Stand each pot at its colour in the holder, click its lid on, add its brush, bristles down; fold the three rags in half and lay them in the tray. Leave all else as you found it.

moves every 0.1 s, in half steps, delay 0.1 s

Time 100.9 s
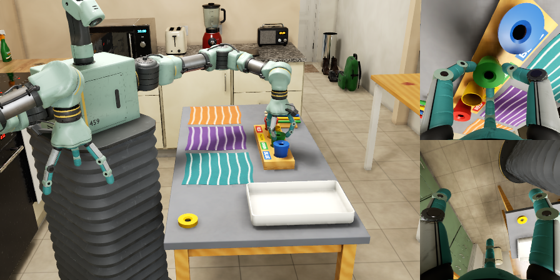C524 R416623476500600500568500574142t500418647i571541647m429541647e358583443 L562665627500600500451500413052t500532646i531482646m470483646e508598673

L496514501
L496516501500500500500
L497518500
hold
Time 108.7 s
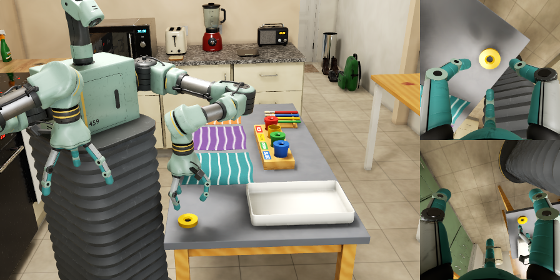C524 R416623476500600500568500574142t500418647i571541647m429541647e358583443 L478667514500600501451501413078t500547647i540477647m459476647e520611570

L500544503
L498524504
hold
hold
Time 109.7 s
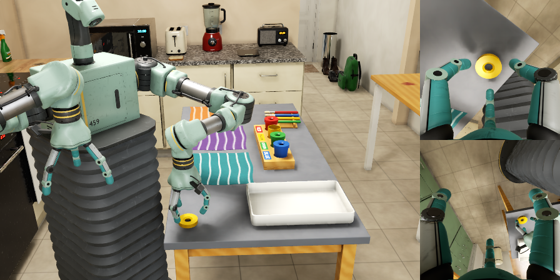C524 R416623476500600500568500574142t500418647i571541647m429541647e358584443 L478674514500600500451500413078t500547647i540477647m459476647e519615571

hold
hold
L500506503t500497500i498501500m503501500
L501514504t500494499i492504499m508504499
L503526506t500498500i498501500m502501500e497524506
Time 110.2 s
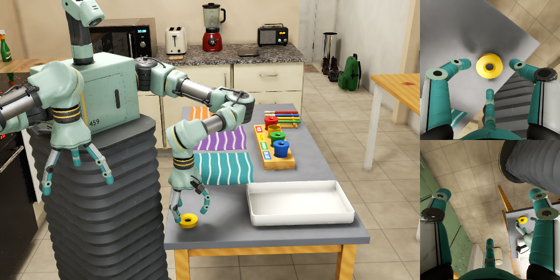C524 R416623476500600500568500574142t500418647i571541647m429541647e358584443 L478675514500600500451500413075t500546647i540477647m460477647e519616571

L503530506e497530508
L503530506m498499500
L503524503
L501516504
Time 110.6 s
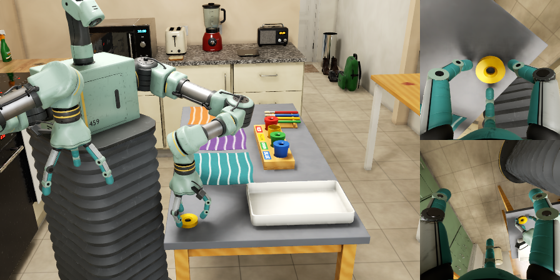C524 R416623476500600500568500574142t500418647i571541647m429541647e358584443 L478680515500600500451500413072t500544647i538478647m462478647e519620573

hold
L500500503
hold
hold
Lt500495500i496503500m504503500
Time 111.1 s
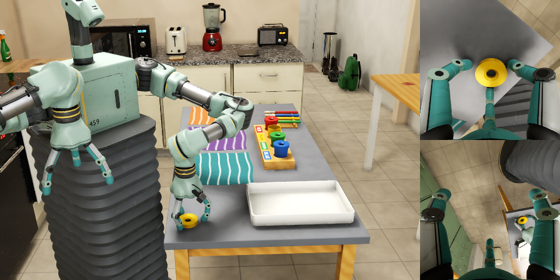C524 R416623476500600500568500574142t500418647i571541647m429541647e358584443 L479682515500600500451500413072t500544647i538478647m462478647e519621573

hold
Lt500495500i496503500
Lt500495500i496502500m504502500
Lt500495500i495502500m504502500
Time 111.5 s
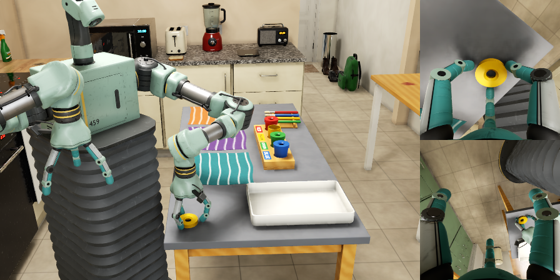C524 R416623476500600500568500574142t500418647i571541647m429541647e358584443 L479682515500600500451500413063t500538647i534481647m465480647e519621573

Lt500494500i495502500m504502500
Lt500494500i496502500m504503500
Lt500500499i500501500m505503500
Lt500492497i489507496m512507496
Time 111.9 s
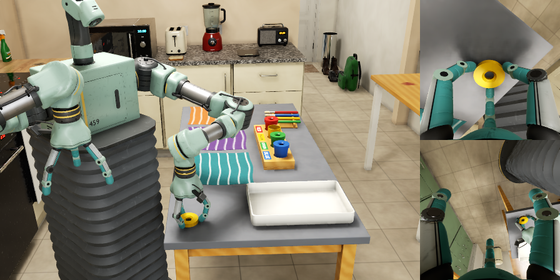C524 R416623476500600500568500574142t500418647i571541647m429541647e358584443 L479682515500600500451500413056t500534647i532481647m467481647e519620573

Lt500482494i477513491m523513491
Lt500474490i468517485m530517486
Lt500476490
Li470517485
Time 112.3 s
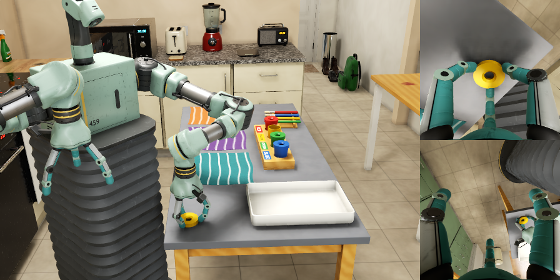C524 R416623476500600500568500574142t500418647i571541647m429541647e358584443 L479682515500600500451500413052t500532646i530483646m469482646e519621573

Lm530516486
Lt500478491
hold
hold
L500488503
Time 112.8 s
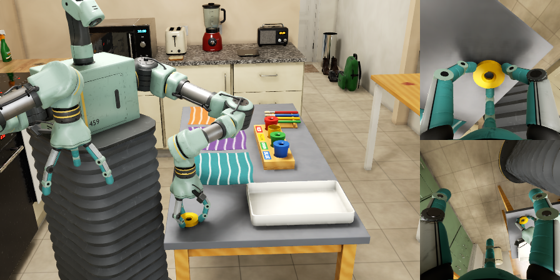C524 R416623476500600500568500574142t500418647i571541647m429541647e358584443 L479682515500600500451500413052t500531646i530483646m469482646e519621573

L500478503
L500464503
L500452503
L500434503i469516485
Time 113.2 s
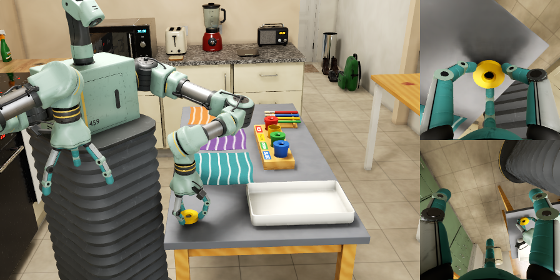C524 R416623476500600500568500574142t500418647i571541647m429541647e358584443 L479677515500600500451500413052t500531646i530483646m469482646e519617572

L501418504
L505402512
L514396525
L529414552
